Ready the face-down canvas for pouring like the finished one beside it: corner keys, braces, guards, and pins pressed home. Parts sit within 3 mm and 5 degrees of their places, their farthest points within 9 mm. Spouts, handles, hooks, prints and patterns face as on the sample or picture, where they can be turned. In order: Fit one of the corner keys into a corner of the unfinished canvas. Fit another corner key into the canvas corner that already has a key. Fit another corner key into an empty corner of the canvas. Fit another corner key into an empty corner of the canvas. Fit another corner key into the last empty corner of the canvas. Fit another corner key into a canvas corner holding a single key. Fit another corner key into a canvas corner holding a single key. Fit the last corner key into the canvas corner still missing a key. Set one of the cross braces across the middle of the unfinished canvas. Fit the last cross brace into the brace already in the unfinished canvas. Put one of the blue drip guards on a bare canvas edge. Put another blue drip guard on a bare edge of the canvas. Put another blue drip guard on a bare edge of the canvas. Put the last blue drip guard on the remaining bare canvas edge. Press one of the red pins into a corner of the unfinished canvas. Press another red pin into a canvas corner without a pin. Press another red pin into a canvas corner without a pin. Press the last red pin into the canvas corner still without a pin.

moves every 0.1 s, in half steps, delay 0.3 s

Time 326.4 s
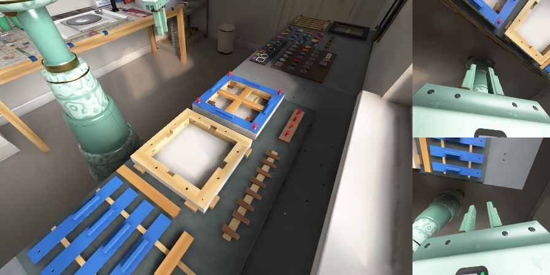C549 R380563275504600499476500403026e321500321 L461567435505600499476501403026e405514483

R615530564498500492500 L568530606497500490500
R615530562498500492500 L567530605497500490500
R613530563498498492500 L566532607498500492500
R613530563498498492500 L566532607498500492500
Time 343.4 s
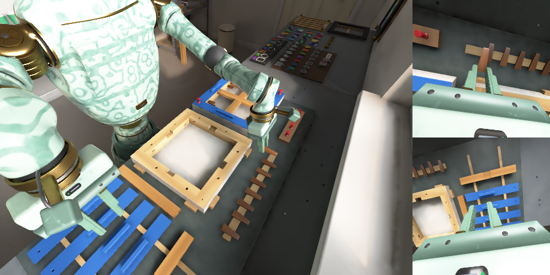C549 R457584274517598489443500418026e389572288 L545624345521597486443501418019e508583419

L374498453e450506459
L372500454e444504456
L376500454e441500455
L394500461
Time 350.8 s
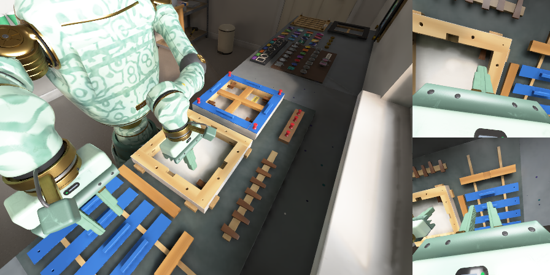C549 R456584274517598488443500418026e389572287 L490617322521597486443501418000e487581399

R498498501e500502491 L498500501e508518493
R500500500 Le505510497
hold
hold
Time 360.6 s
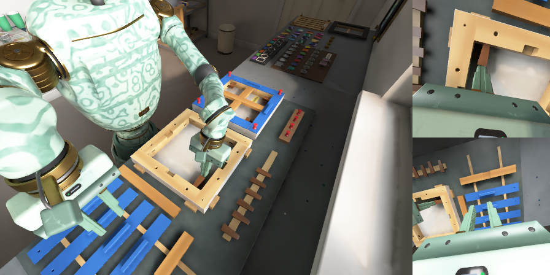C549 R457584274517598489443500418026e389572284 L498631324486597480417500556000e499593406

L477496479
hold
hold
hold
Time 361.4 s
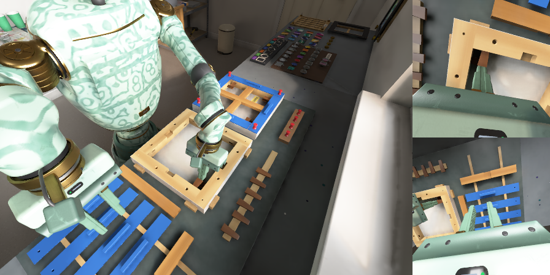C549 R457584275517598488443500418026e389572284 L496631322488597481417500556000e496591402

L526468511498480501500
L546474509498458501500
L569486510499432503500
L587494513500414500500
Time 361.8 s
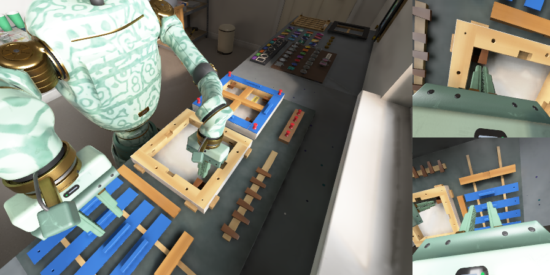C549 R456584274517598489443500418026e389572284 L497627323487597479416500555019e498591404

L597498517500406500500
L599498518500402500500
L601500517500402500500
L597502519500404500500
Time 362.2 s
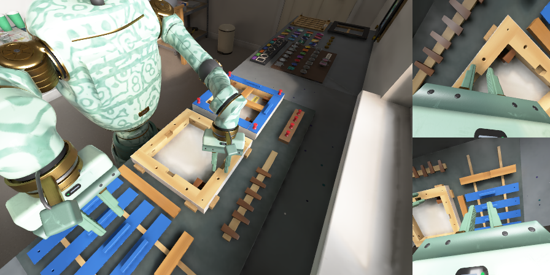C549 R457584274517598489443500418026e389572284 L513625325499597475400500507026e503590408

L589506520499412498500
L576512517499422498500
L550520511499448498500
L526524506500472500500
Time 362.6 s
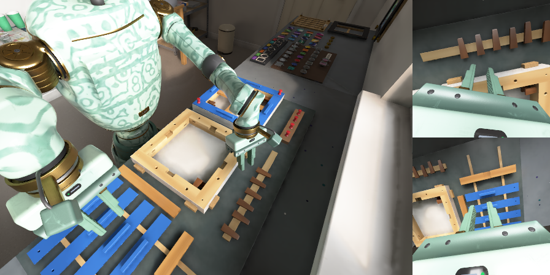C549 R457584274517598489443500418026e389572284 L533625329515597480419500441026e506586409

L510516501
hold
L498498501501500497500
hold
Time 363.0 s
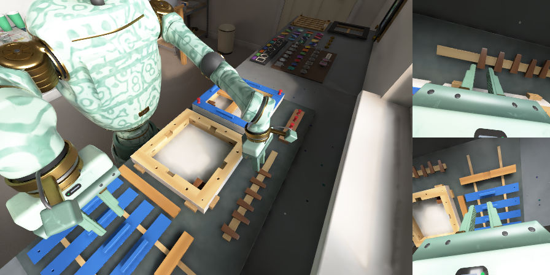C549 R457584274517598489443500418026e389572284 L543630331521597486443500418026e505582406

L498500501500500500500
L500502500
L498512501
L499524503
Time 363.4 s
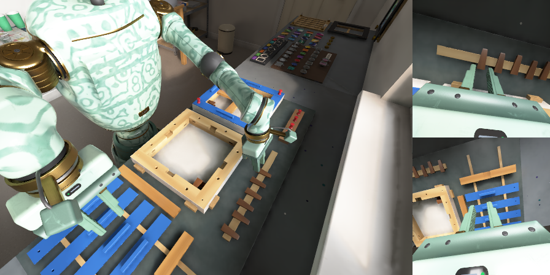C549 R457584274517598489443500418026e389572284 L543630331522597486443501418026e504582406

L499528503
L500522500
hold
L498502501500500500474
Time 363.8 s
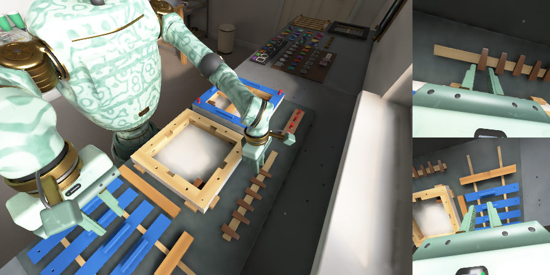C549 R457584274517598489443500418026e389572284 L543633331521597486443501418026e504583406

hold
hold
hold
L501498502
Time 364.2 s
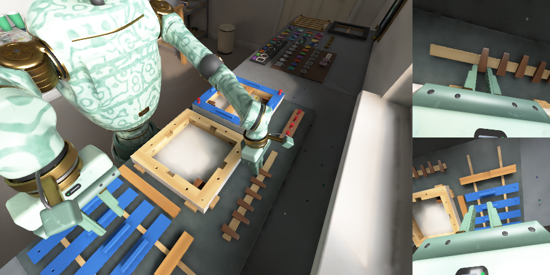C549 R457584274517598489443500418026e389572284 L543635331521597486443501418019e503584406

L498484501
L495466503500502500500
L478448505500512500500
L457442510500524500500
L425456517500542500500e521532538
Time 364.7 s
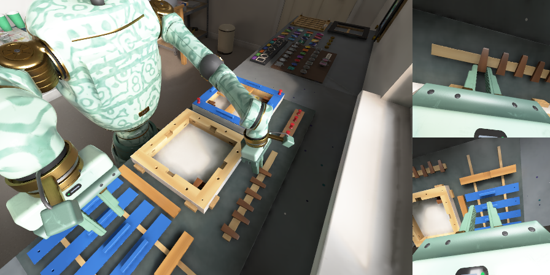C549 R457584274517598489443500418026e389572284 L543634331521597486443501418019e504584406

L394476522500560500500
L374494529501570502500
L365500529501574502500
L362500531503576501500
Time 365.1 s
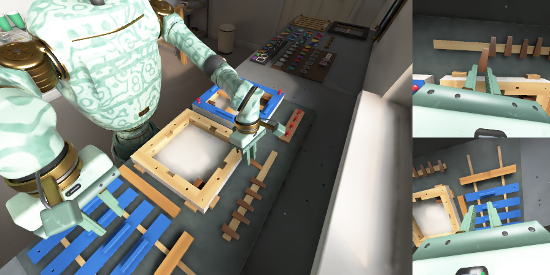C549 R457584274517598489443500418026e389572284 L531624334518596481426501432019e507587411

L362500531503578501500
L362500531503578501500
L362502531501576502500e483524498
L364500532501574502500e476522490
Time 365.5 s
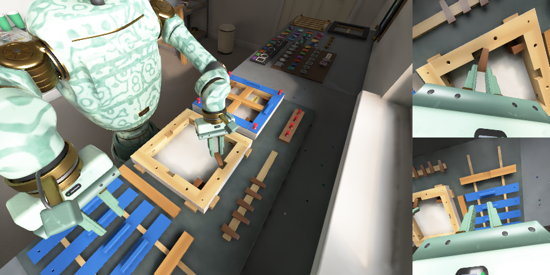C549 R457584274517598489443500418026e389572284 L504623339507597475402501479019e508597419

L372500532504572503500e475516484
L395500526503560501500
L421502519501544502500
L452506513501526502500
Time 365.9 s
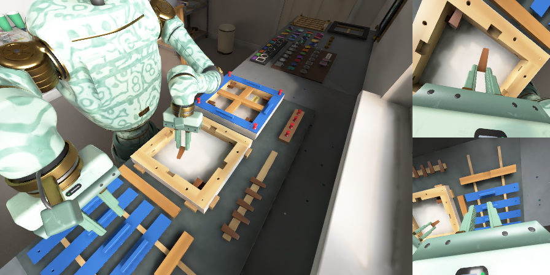C549 R457584274517598489443500418026e389572284 L477623345493597475405501531019e505602419

L476508506501512502500
L492506502500504500500
hold
hold
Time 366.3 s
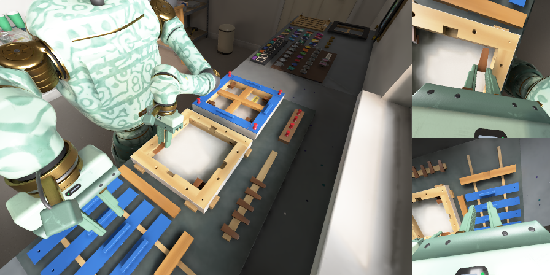C549 R457584274517598489443500418026e389572284 L463624349486597479417500556019e502604416

hold
L498510501
L500526500500502500500
L501542502e476540518
L501546502498502501500
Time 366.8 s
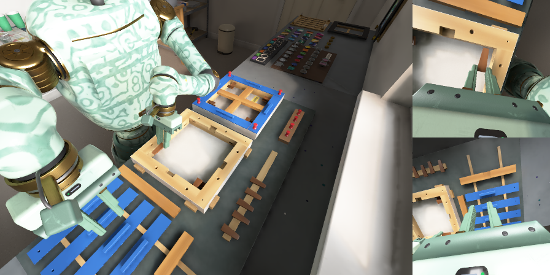C549 R457584274517598489443500418026e389572284 L462625349486597479418500557019e501604416

L495534496
L489520492
R499498503 L497498504500500500500
hold
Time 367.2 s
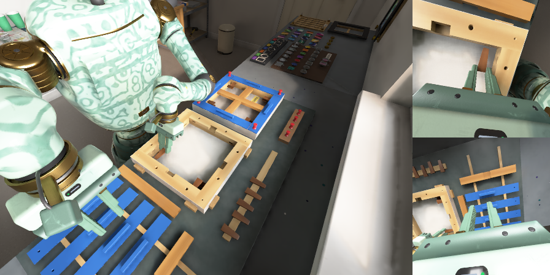C549 R457584274517598489443500418026e389572284 L463632348486597479418501558019e497611419

L497498502
hold
L497498502
L499498503500500500500
Le510492501
L498500501e514486501
Le516484500
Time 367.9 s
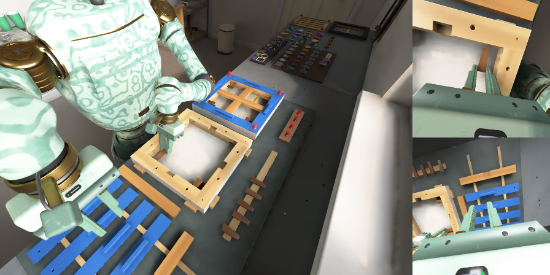C549 R457584274517598489443500418026e389572284 L463633348486597479418501558019e497611420

hold
hold
hold
hold
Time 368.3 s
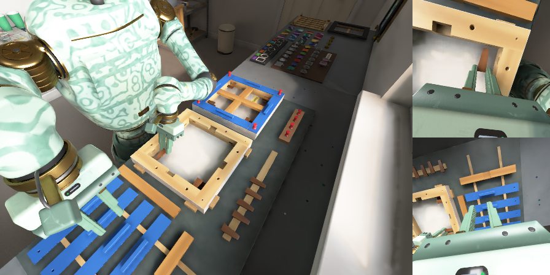C549 R457584274517598489443500418026e389572284 L463632348486597479418501558019e499609420

hold
Le522476499
L498498501e543452499
Le547438499
L498498501e542438497
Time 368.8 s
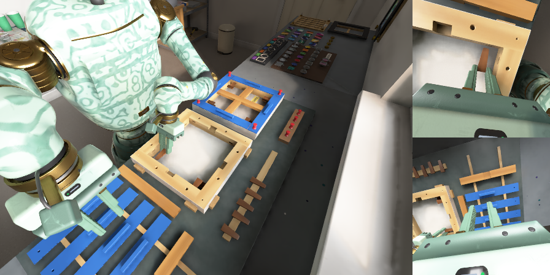C549 R457584274517598489443500418026e389572284 L463632348486597479418501558019e499608420

Le537440496
hold
hold
hold
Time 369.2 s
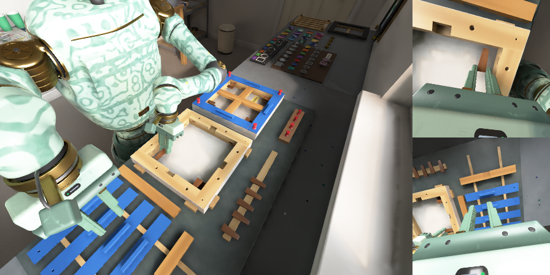C549 R457584274517598489443500418026e389572284 L463632348486597479418501557019e508597419

L495508503
L493516504501502502500
L493514504
hold
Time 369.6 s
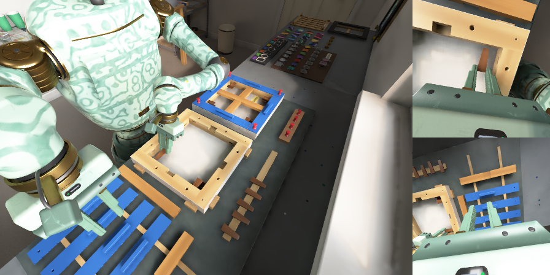C549 R457584274517598489443500418026e389572284 L463632348486597479418501557019e511593419

hold
hold
L498498497502500499500
L495498491
L491500489
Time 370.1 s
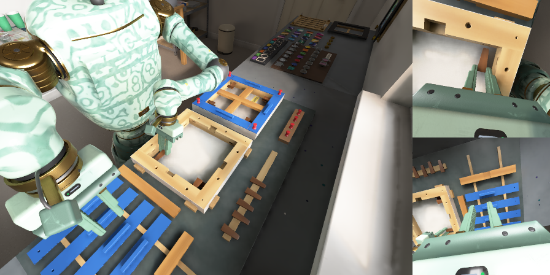C549 R457584274517598489443500418026e389572284 L462635349485597479419500558019e510595419

L491500487499498498500
R499498503 L489498488
L488498486
L491498491
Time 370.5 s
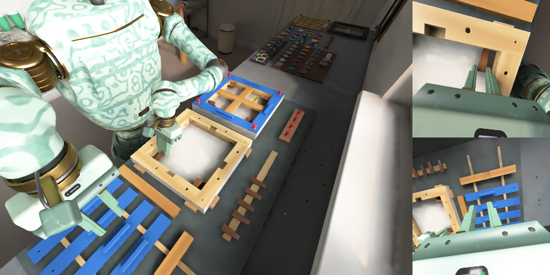C549 R457584274517598489443500418026e389572284 L461635347485597480419500558019e509594417

L496498497
L499498498
L499498498499500503510
L496498497498500501504
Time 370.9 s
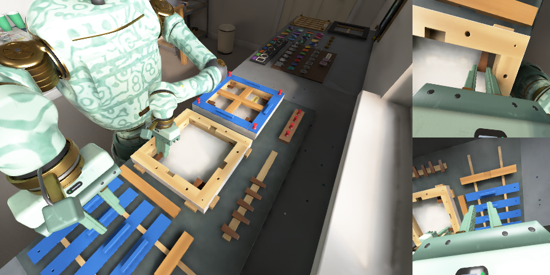C549 R457584275517598489443500418026e389572284 L461635346487597481418500557019e508593415

L498500501
L505500509
L511500517
L513500520500498500500
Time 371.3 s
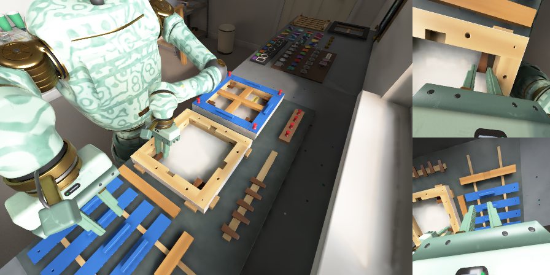C549 R456584274517598489443500418026e389572284 L460635346486597480418500558023e508593416

L511500519
L507500512
hold
hold
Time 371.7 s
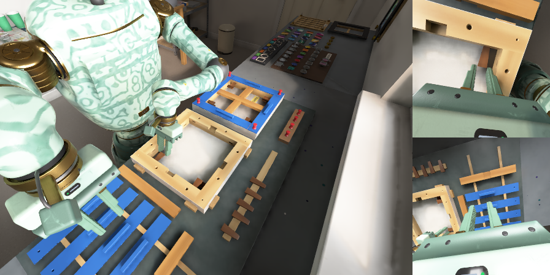C549 R456584274517598489443500418026e389572284 L463635349486597480418500557023e510594418

L501498502500500500477
hold
hold
L498500501
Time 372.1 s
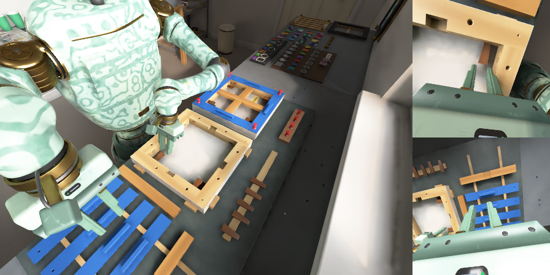C549 R457584274517598489443500418026e389572284 L463635350486597480418500557023e511594420

L497500499
L493498495
L489498488
L484498484
L482498480
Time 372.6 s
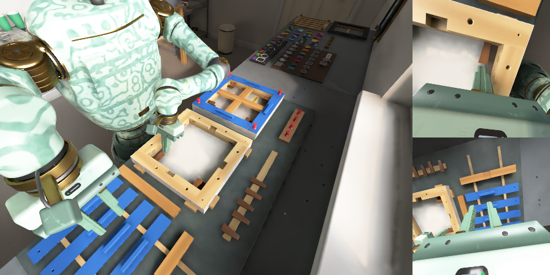C549 R457584274517598489443500418026e389572284 L463635350486597480418500557000e511594420

L477496474
L476498472
L479498479
L482496485
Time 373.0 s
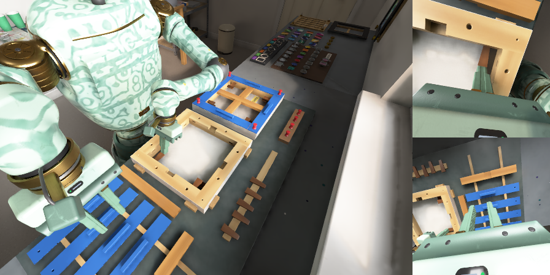C549 R457584275517598488443500418026e389572284 L462635348487597480417500556000e509593417

L482496485496500505500
hold
R498502497 L483496486
R509510500 L492498493
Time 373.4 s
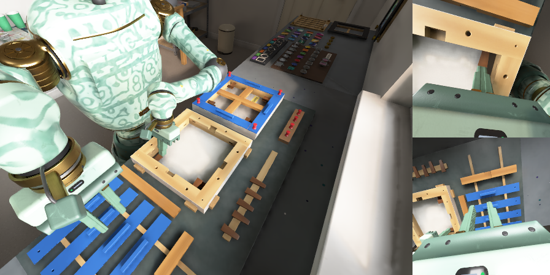C549 R457584275517598488443500418026e389572284 L461635346488598482417501556000e507592414

R524520503e520508503 L501496502
R553538509499500498500e538516506 L505482504
R579552518e554522511 L506462506
R599564525499500498500e570528519 L504428507
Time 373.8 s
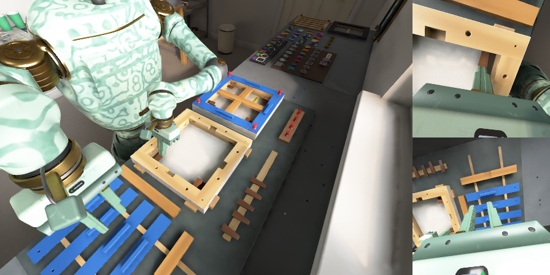C549 R458584275517598488443500418026e390573284 L461634346488598482417500556000e508592415

R608568525498500497500 L503400505
R610570526 L504386507500498500500
R610572529498500497500 L514392513502492499526
R610572529498500497500 L538420532502482499500e532434526
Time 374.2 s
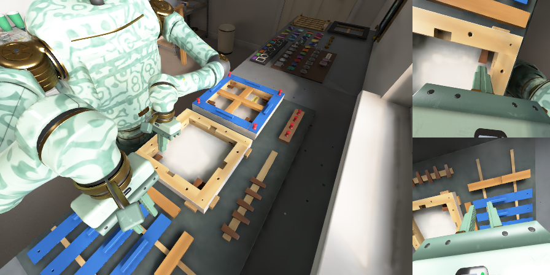C549 R472595277517598488443500418026e400576286 L462627347486597480417500556000e511587415

R606574526498500497500 L565450551500472500500e545460557
R590580523498500497500 L588478568500462500500e555476586
R567586518 L601492579503454501500e554482605
R537570509 L606498583503450501500e548488615
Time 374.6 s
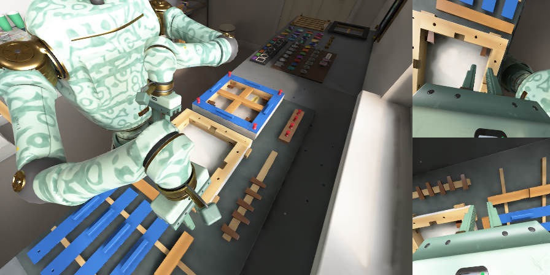C549 R495610283518598488443501418026e420586297 L465606350488597479414500551026e516570416

R515548503498500497500 L607500585502450499500
R504524503 L608502584502450499500
L608502584503450501500
R498498501 L607500587503450501500
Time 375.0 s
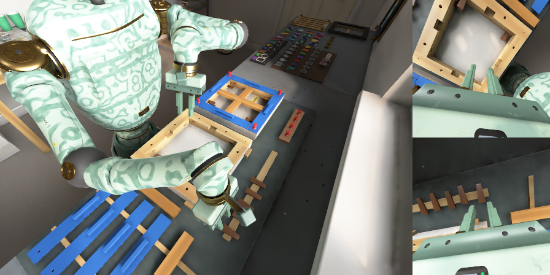C549 R509626286519597487443501418026e431591306 L485602365495597477403500523026e527566436

L607500587502452499500e497498611
L607502587502452499500e490502602
L609502586503450501500
L610502588503450501500
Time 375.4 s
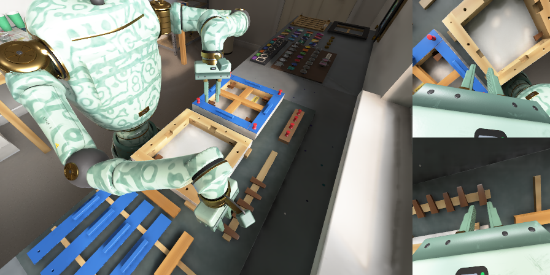C549 R510630286520597487443501418026e430593307 L507602383503597477401500487026e531564461

L607500587502450499500
L606500588502450499500
L605500586503452501500
R500500500 L597500581503456501500
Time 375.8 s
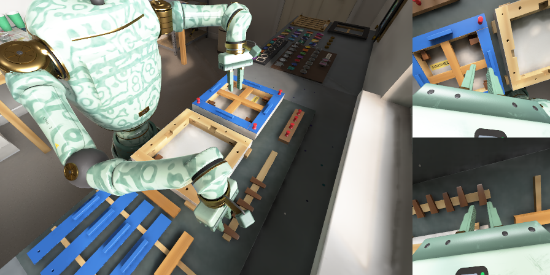C549 R510630286520597487443501418026e430593307 L529602400510597480411499454026e528563482

L584500570502460499500
L562500550502470499500
L539500533502482499500
L518500515502492499500
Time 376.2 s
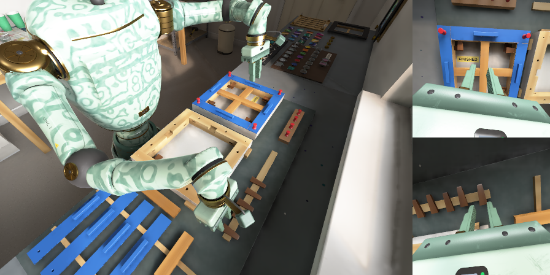C549 R510630286520597487443501418026e430593307 L551602418515598485432499427026e523563494

hold
hold
hold
hold
